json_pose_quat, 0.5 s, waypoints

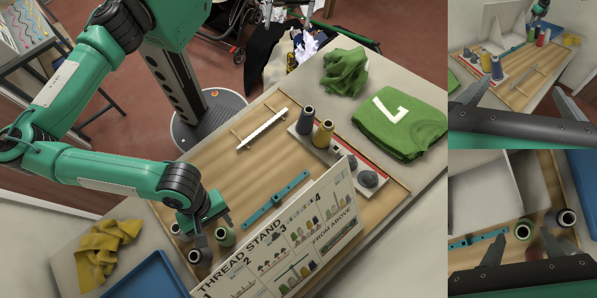R 563 -586 153, 30 -17 -94, -50 -87 0, 60. L 471 40 253, 22 -88 -41, -98 -21 -7, 110. Camera 704 -587 769, -35 30 -89, 86 49 -17
{"right": {"position": [0.563, -0.586, 0.153], "rotation": [0.045, 0.951, -0.254, 0.170], "gripper": 0.060}, "left": {"position": [0.471, 0.040, 0.253], "rotation": [0.318, 0.643, -0.541, 0.439], "gripper": 0.110}}

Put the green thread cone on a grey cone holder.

{"right": {"position": [0.567, -0.588, 0.083], "rotation": [0.045, 0.951, -0.254, 0.172], "gripper": 0.070}, "left": {"rotation": [0.318, 0.642, -0.541, 0.440]}}
